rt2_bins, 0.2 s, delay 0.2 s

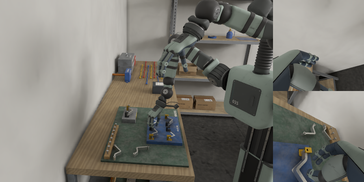R 376 -347 951, 0 0 -100, 98 22 0, 20, tips 12 23 104, 20 55 105, 5 55 105, -8 34 55. L 566 59 1415, 0 0 -100, -100 0 0, 81, tips 13 10 103, 18 -89 104, 3 -89 105, -11 -90 102. Base. Camera 951 604 1613, -40 -84 -38, -90 43 2

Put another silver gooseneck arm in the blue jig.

0 142 136 128 128 129 156 192 128 128 128 128 128 128 128 128 128 128 128 128 128 128 128 128 128 128 0 128 128 128 128 128 128 128 128 128 128 128 128 128 128 128
